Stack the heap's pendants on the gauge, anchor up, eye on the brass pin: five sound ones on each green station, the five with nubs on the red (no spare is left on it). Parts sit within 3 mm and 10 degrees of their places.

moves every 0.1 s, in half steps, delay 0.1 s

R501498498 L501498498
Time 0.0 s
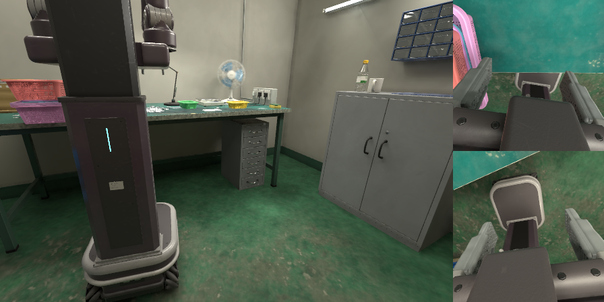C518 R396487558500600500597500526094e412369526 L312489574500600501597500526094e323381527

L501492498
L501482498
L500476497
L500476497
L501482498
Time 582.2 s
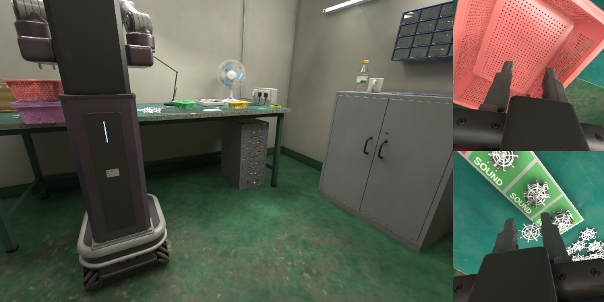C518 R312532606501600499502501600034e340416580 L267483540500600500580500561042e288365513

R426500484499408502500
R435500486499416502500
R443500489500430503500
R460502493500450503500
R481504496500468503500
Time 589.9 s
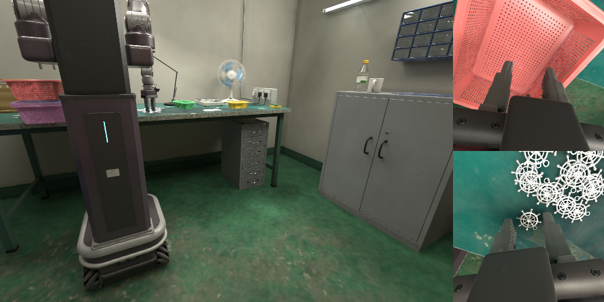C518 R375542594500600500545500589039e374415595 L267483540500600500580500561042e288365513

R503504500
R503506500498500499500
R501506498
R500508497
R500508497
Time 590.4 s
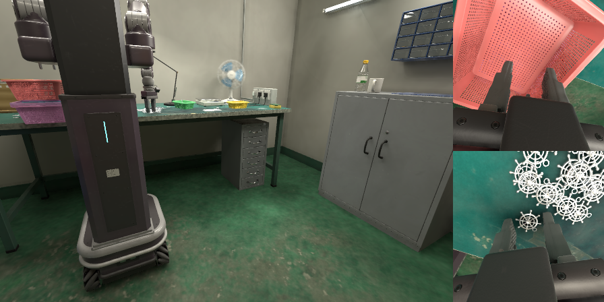C518 R375544594500600500545500590039e374417596 L267483540500600500580500561042e288365513

R501506498
R501504498
R501502498
R501502498
hold
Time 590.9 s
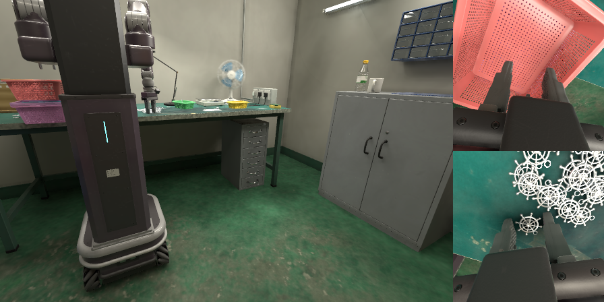C518 R375546594500600500545500589039e374419596 L267483540500600500580500561042e288365513

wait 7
R501498498500500500490
hold
hold
hold
R498496499502500501494
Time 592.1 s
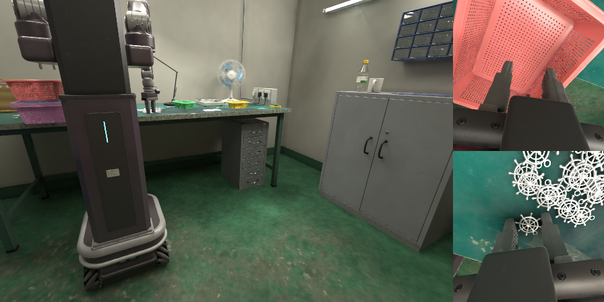C518 R375546594500600500545500589035e374419596 L267483540500600500580500561042e288365513

R498490499
R501478498500500500500
R501464498
R501454498
R501448498
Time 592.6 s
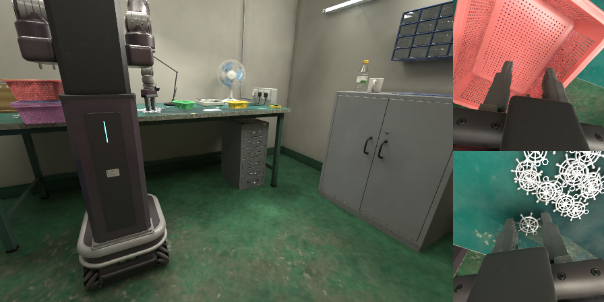C518 R375540594500600500545500590035e375414595 L267483540500600500580500561042e288365513

R501452498
R500466500
R500480500
hold
hold
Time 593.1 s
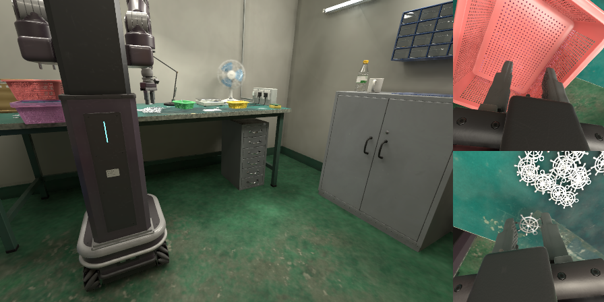C518 R375531594500600500545500590035e375404592 L267483540500600500580500561042e288365513

hold
R497478498503498500500 L506492515510502507508
R490448500509496502500 L511484538522504514500
R478404509524490508500 L518472566539512525500
R462370517542480514500 L518462592556518535500
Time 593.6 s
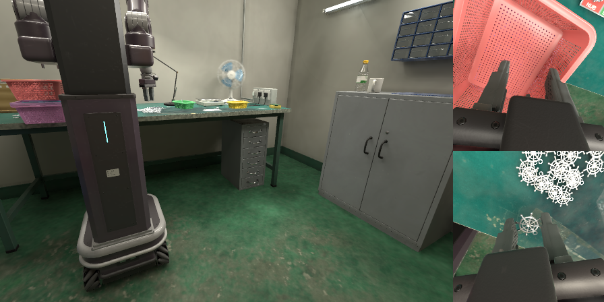C518 R373523594499600505543496590035e375399589 L268481547493599511581499559050e291364511

R437376533553458520500 L513458615567514531500
R414400550554434521500 L506460628570504520500
R405424556553420520500 L509468614566488492500
R410438550551416519500 L509474584561476466500
R421444528550414520500 L515476549553472447500
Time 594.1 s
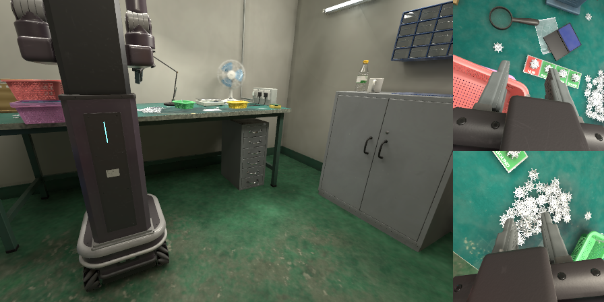C518 R354496605468586541498456590035e376378571 L270471575479575562582478554050e296365512

R432444501549412522500 L522478524543476437500
R439444471548414526500 L531478509536484429500
R442446451547414531500 L537480501530490425500
R441448448547416533500 L540482500522496424500
R443450457551420536500 L543482503518504423500
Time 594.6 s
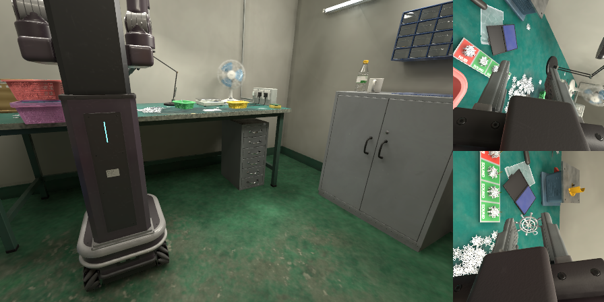C518 R336481601422556529457419540035e383380574 L277466581506555583540422548050e287368515

R446454469558424536500 L543480510515514424500
R447456480564430538500 L542478514512524424500
R451456485567436538500 L540478517510534430500
R452456487568442539500 L541480519508542436500
R451458488571446542500 L547482518506550442500
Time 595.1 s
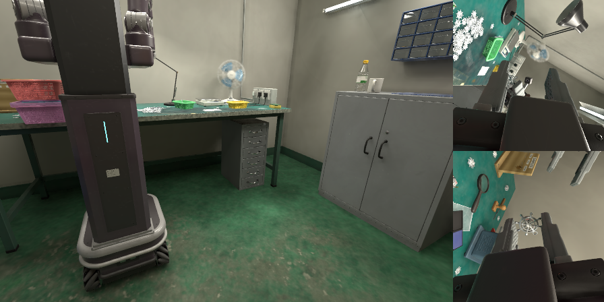C518 R322469595403521491484407466035e383390582 L288461585551527582489408537050e272378522

R453458489569450542500 L552484514503556450500
R457462490561458539500 L554490511502554461500
R463466492552468534500 L554494511501546473500
R475474493536478525500 L547496511502532487500
R485484494522486514500 L537496508504518498500
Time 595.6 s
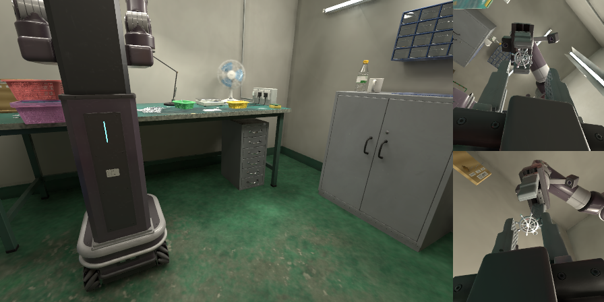C518 R310459593409502459533443425035e375398586 L302458589587501549475414545050e267394538

R494492495510494507500 L520498503
hold
hold
hold
L502498501
R501498498 L505500504
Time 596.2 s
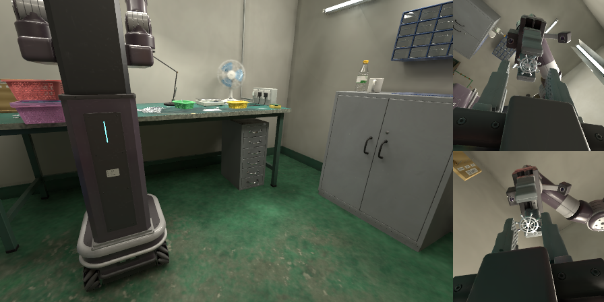C518 R308458592411500455538449423035e373399586 L305458590589500545478414545050e269396541

L509502504
R501498498502500501500 L510500503
L510498503
L510498503
L510498503
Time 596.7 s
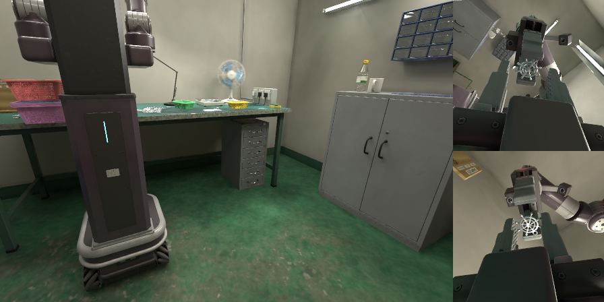C518 R308458592411500455539450423035e373399586 L307459592589500545478414545050e271396542

L510498503
L509500502
L506500499
hold
L501498498
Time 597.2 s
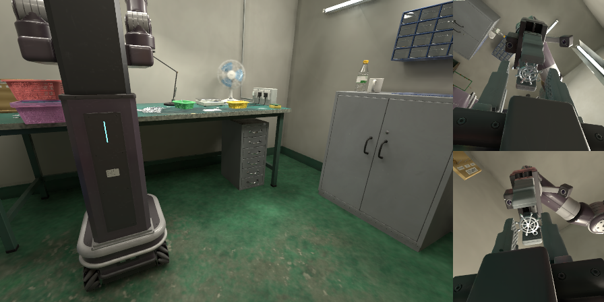C518 R308458592411500455539450423035e373399586 L309459593589500545478414545050e272396543

hold
hold
L501498498500500500480
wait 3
L502498497500500500494
hold
hold
R501498498500500500516
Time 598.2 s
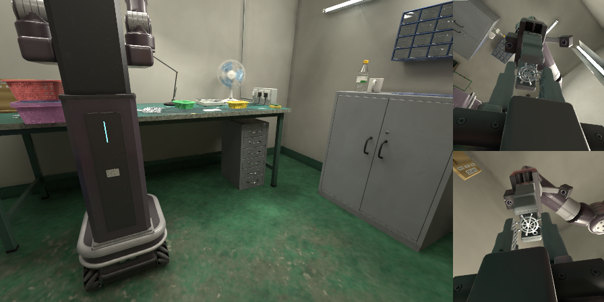C518 R308458592411500455539450423035e373399586 L310459593589500545477414545035e272396543

hold
hold
hold
R503498500500502500500 L497498498
R518498509497508498500 L489500494498496499500
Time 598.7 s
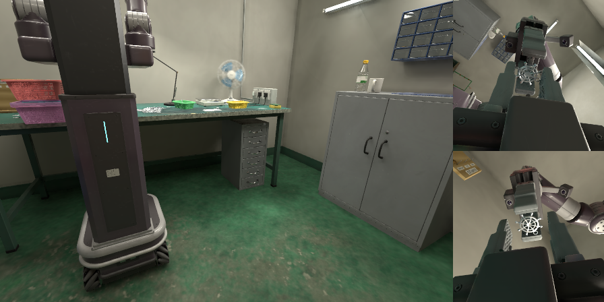C518 R308458592411500455539450423051e373399586 L310459593589500545477414545035e272396543

R535500519489514494500 L479504491496490499500
R548508529466528482500e537484508 L476518499482480501500e492500491
R549518537441540468500 L477534510468470503500
R543524545428546466500 L481538518462464504500
R536526555426550469500 L484536521461460505500
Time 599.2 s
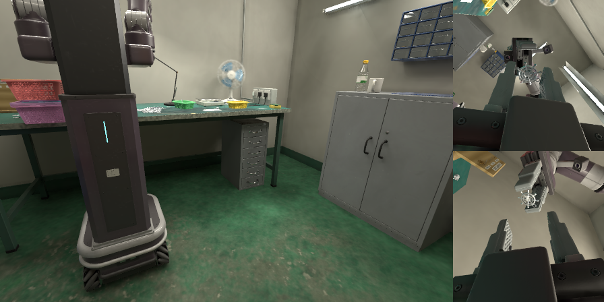C518 R319461600403506478510423437051e381395587 L304464594580509559469422554035e270395540

R530528570428554473500 L482534527463458509500
R527530583430558477500 L480532530466456512500
R525530597431564485500 L479530531471454515500
R523530605434568490500 L480530533473454519500
R519530600437568497500 L483532530472456524500
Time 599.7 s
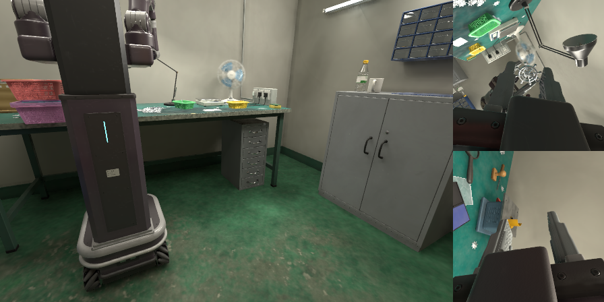C518 R326469623405525521476403505051e386391586 L298473602549536579451437560035e278387539

R518528592438570503500 L486532525471456525500
R515528576438572508500 L490532513469458527500
R514528558440572510500 L494532501467462527500
R514526538442570514500 L497532488463464522500
R515526519442570517500 L500534480458468516500
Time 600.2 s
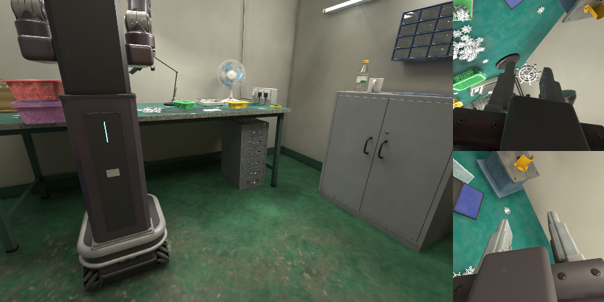C518 R331477644429543555506425566051e380389586 L295483607507566575442442557035e295380540

R520526503444570518500 L501540478453480509500
R526526489444570518500 L502542481448490503500
R533528477446568519500 L500544490446496499500
R541528466448568519500 L501548498448498496500
R555532451448568513500 L502552501450492493500
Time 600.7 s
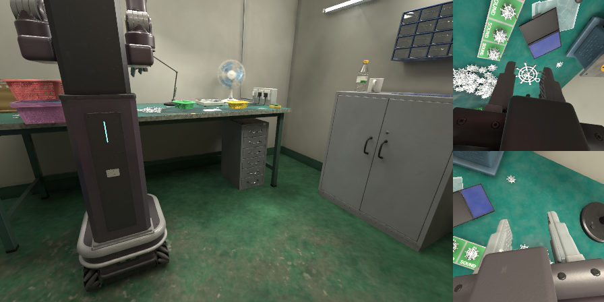C518 R339486642459566563563471572051e373385581 L296494603496593538436469570035e302381543

R570538438445564506500 L502556501454484491500
R586548430440552492500 L499564502465482493500
R598562434435538480500 L498574503475484496500
R592586462431530478500 L498582503484490498500
R576606492435526480500 L498586503493496500500
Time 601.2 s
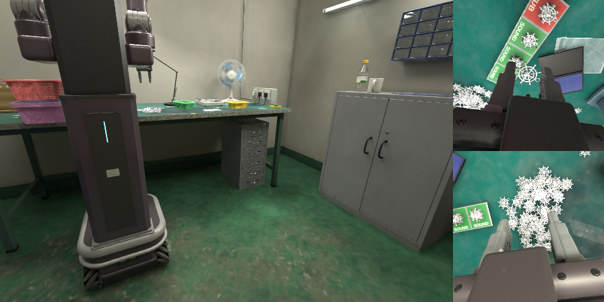C518 R360500627489594532592497539051e375381580 L296512604500600504425497567035e301399557

R557612508451524488500 L498580503497500500500
R538604506470522493500 L499568502497500500500
R522574504485514496500 L500544497
R512544501495506496500 L499526494
R506520499 L498510496
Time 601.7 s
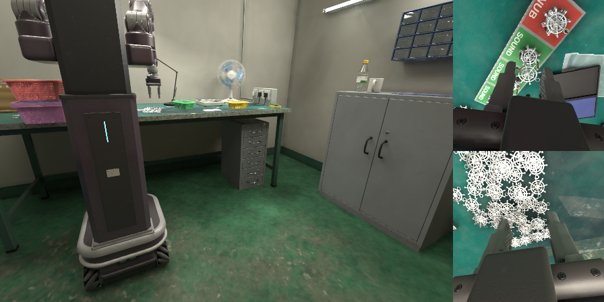C518 R372525629499600499598501521051e379404598 L295530605500600500425500566035e300417563

hold
L498498499
hold
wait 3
R497496498
hold
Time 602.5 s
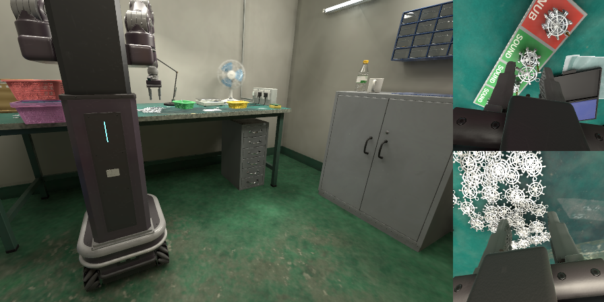C518 R372527629500600500598500521051e379407599 L295531605500600500425500566035e300418563

hold
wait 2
L502500501500498500500
L502502501
L498504499
L496506495
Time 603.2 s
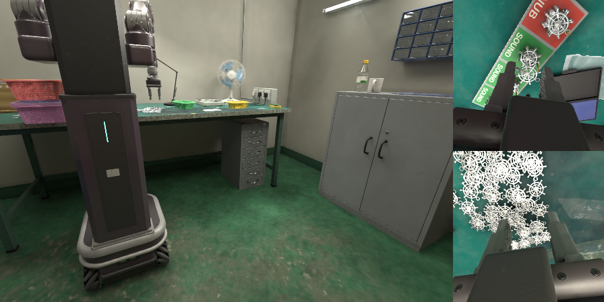C518 R372527629500600500598500521051e378407599 L296532606500600500424500565035e300419563

L496506495
L496504495
L496504495
L496504495
L496506495
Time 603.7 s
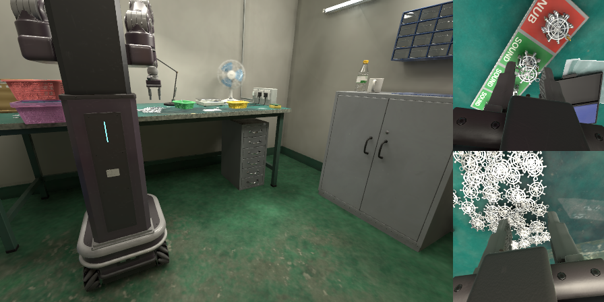C518 R372527629500600500598500521051e378407599 L295534605500600500424500565035e300420563

L498506496
L500508497
L501508498
L501506498
L500506497
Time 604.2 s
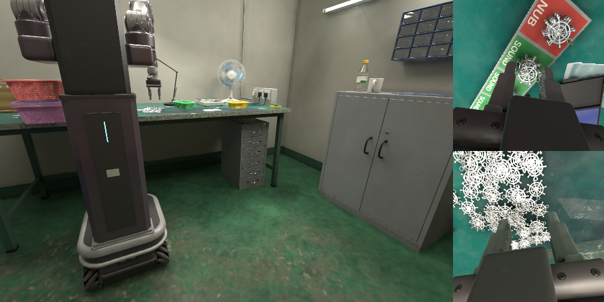C518 R372527629500600500598500521051e378407599 L295536605500600500424500565035e299422564

L498506499
L498506499
L500506497
L500506497
hold
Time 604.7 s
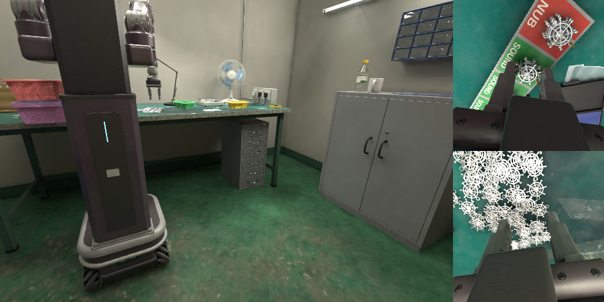C518 R372527629500600500598500521051e378407599 L294538605500600500424500565035e299424564

L500500497
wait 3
R500498497500500500492 L500498497501500498510
L500498497501500498507
L498498499500500500500
hold
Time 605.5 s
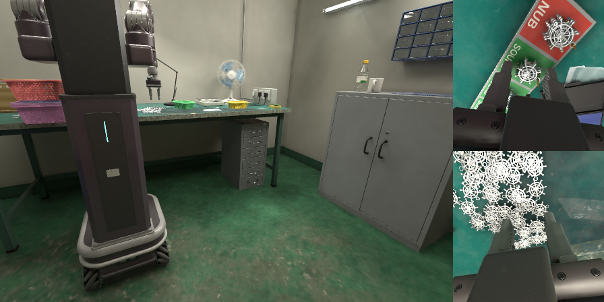C518 R372527629500600500598500521043e378407599 L294539605500600500424500565042e299425564

L501490498
L501478498
L500468497
L500462497
L500448497
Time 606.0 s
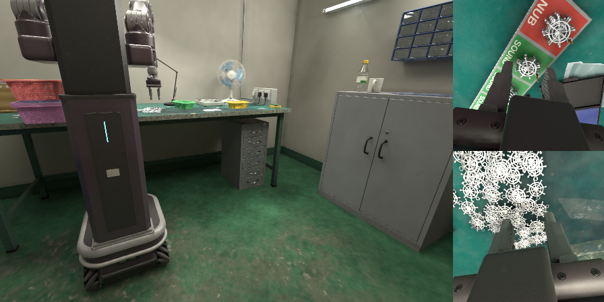C518 R372527629500600500598500521043e378407599 L294535605500600500424500565042e299421563

L498424499
L498396499500514500500
L500374497498540499500
R491498498500496500500 L500364497498560499500
R474502501500490500500 L500362497498566499500
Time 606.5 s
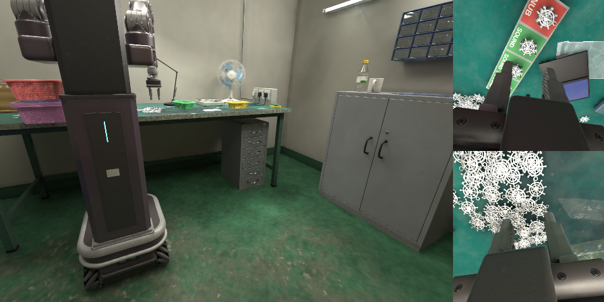C518 R372527629500600500598500521043e378407599 L294512605500600501434500575042e300402558

R442506504500478500500 L491376478498568499500
R405510506498462499500 L475402446498570499500
R381510508497450498500 L459436411498570499500
R375512506497448498500 L450470384498568499500
R392524506497452500500 L445490371497568500500
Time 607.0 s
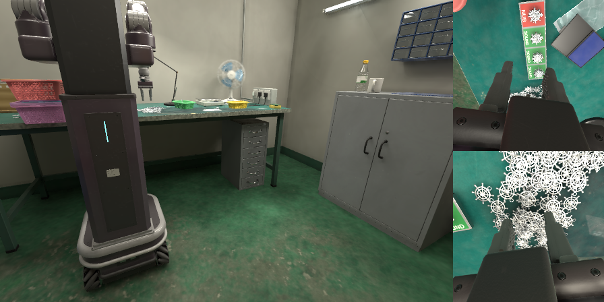C518 R353529630502600498589499547043e366413597 L290484595500600501491499600042e299379543

R425544503499456502500 L445496368497570500500
R459550501499466502500 L446498369497570500500
R484542501499476502500 L448500370497568500500
R497526500500486503500 L450500377497564500500
L455498388497558500500
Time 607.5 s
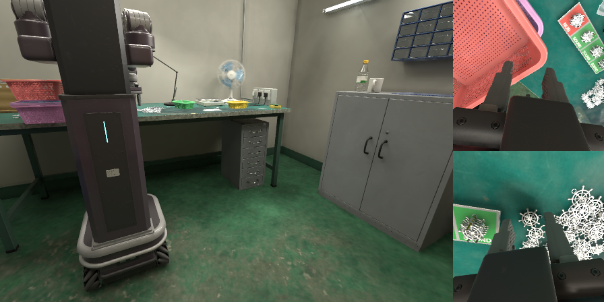C518 R336540631504600496567500575043e355428596 L275483561500600501552499585042e291368524

L465498411497546500500
L476498442499532502500
L487500468499518502500
hold
hold
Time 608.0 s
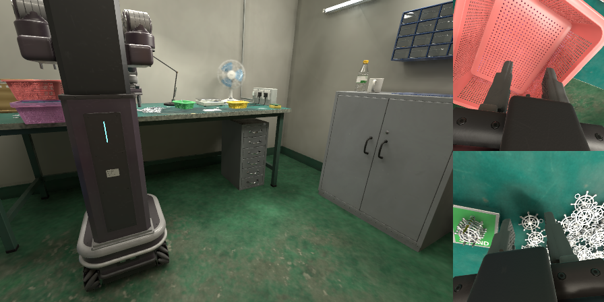C518 R335541631503600497565501576043e355429596 L267483541500600501579499561042e287364514

hold
hold
hold
R501500498
R503500500
hold
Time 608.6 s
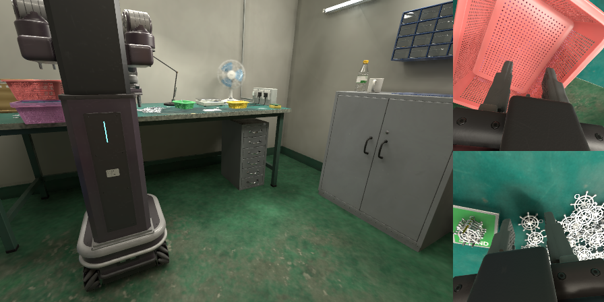C518 R336541631503600497565501576043e355429596 L267483540500600500580500561042e287364514

hold
hold
R501500498
R500504500501502498500
R500508500
R501510498
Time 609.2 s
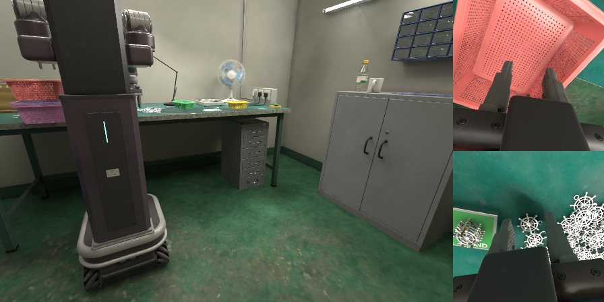C518 R336542632504600497566500575043e355430596 L267483540500600500580500561042e287364514

R501508498
R501508498
R501508498
R501506498
R501502498
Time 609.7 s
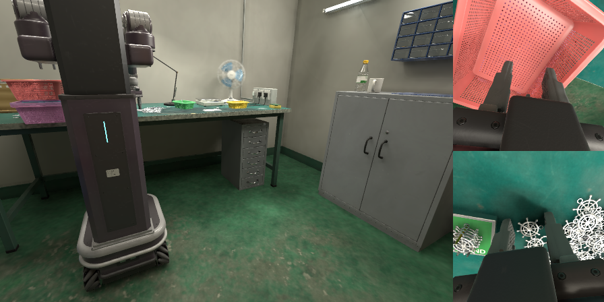C518 R336545632504600497566500575043e355433596 L267483540500600500580500561042e287364514

R501502498
hold
R501498498
hold
hold
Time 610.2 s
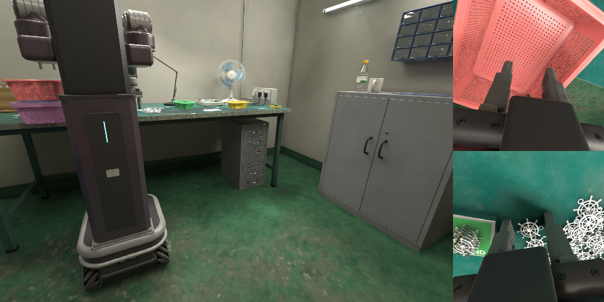C518 R336545631504600497566500575043e355433596 L267483540500600500580500561042e287364514

hold
hold
hold
R500498500500500500490
hold
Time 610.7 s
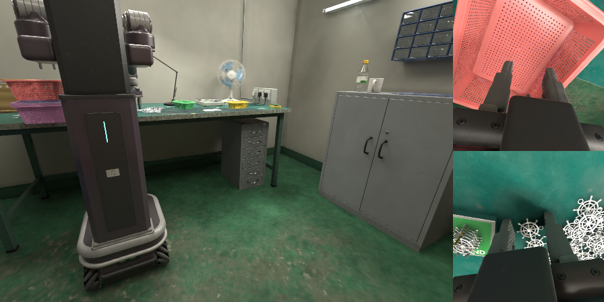C518 R336545632504600497566500575043e355433596 L267483540500600500580500561042e287364514

hold
hold
hold
R501494498
R501486498
R501470498
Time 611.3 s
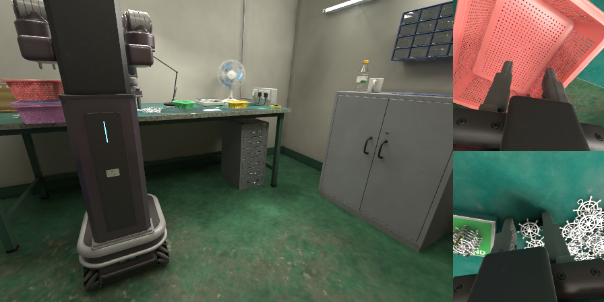C518 R336545632504600497566500575037e355433596 L267483541500600500580500561042e287364514

R502458497
R501450498
R501450498500500500500
R501460498
R501474498
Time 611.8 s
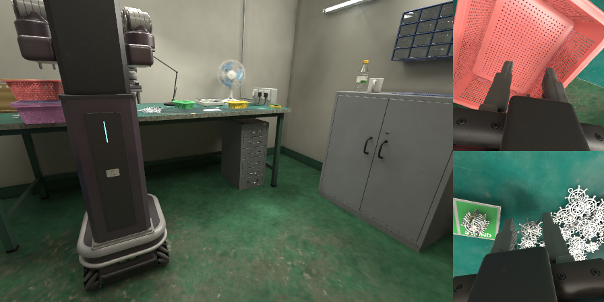C518 R336534632503600498566499575037e355423595 L267483540500600500580500561042e287364514

hold
R501496498
hold
hold
R500480497 L507490518510504507508
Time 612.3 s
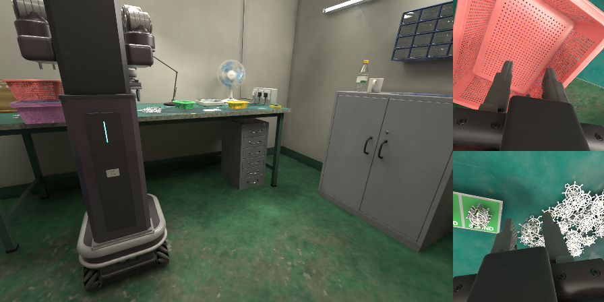C518 R336531631504600497566500575037e356420595 L267483541500600500580500561042e287364514

R496456495503498502500 L511482541524508515500
R494418495514494511500 L519472574543516525500
R489390492528492519500 L518462602561522536500
R480382483542490527500 L512456617570514530500
R474388475551488531500 L510458626571504516500
